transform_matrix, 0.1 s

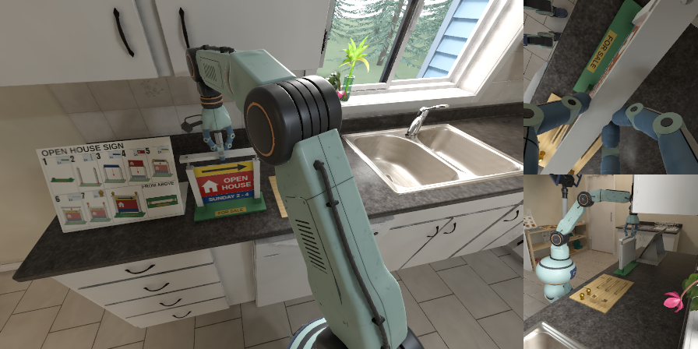R 546 -57 265, -6 1 -100, 92 -38 -6, 17, tips 0 -30 147, 5 6 144, -11 6 143. Base. Head -37 41. Camera 39 159 634, 60 -45 -66, -60 -80 0
matrix: 0.383 0.922 -0.061 0.546 0.924 -0.383 0.006 -0.057 -0.017 -0.059 -0.998 0.265; gripper: 0.017; thumb: 0.000 -0.030 0.147; index: 0.005 0.006 0.144; middle: -0.011 0.006 0.143
base: 0.000 0.000 0.000
head: -0.645 0.720

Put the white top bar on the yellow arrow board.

matrix: 0.383 0.922 -0.062 0.546 0.924 -0.384 0.007 -0.057 -0.018 -0.060 -0.998 0.254; gripper: 0.002; thumb: 0.000 -0.011 0.139; index: 0.005 -0.009 0.139; middle: -0.013 -0.003 0.142
head: -0.643 0.720
